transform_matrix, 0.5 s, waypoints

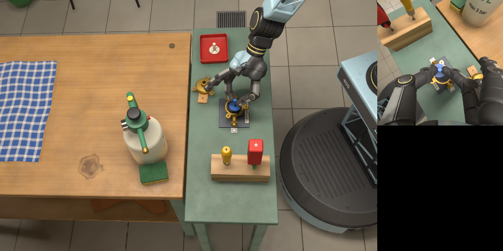R 519 -153 125, 46 31 -83, 55 -84 -1, 7, tips 0 -18 175, 30 99 175, 0 12 178, -30 101 174. Camera 786 477 1315, -6 -44 -89, -95 31 -9
matrix: 0.699 0.546 0.462 0.519 0.447 -0.838 0.314 -0.153 0.558 -0.013 -0.829 0.125; gripper: 0.007; thumb: 0.000 -0.018 0.175; index: 0.030 0.099 0.175; middle: 0.000 0.012 0.178; ring: -0.030 0.101 0.174

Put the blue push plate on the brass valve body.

matrix: 0.723 0.503 0.473 0.515 0.413 -0.864 0.288 -0.169 0.553 -0.013 -0.833 0.111; gripper: 0.000; thumb: 0.000 -0.012 0.173; index: 0.030 0.096 0.176; middle: 0.000 0.001 0.173; ring: -0.030 0.096 0.176
